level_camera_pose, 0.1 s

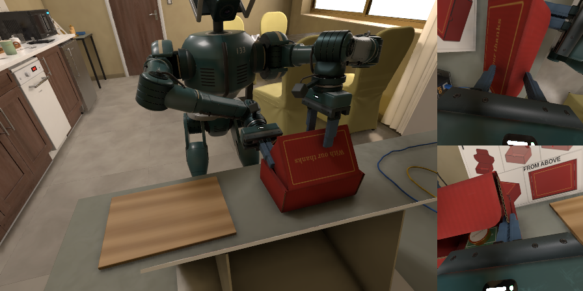R 128 371 455, 21 27 -94, -98 1 -22, 2. L 242 307 475, 3 99 -10, -25 10 96, 60. Base. Camera 1241, -3 56 83, 100 4 0
R532593364521527406402501478002 L560577369503599490475510596060 B500500500

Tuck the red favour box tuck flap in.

R532593364521528406402501479000 L561578368503600491475510596060
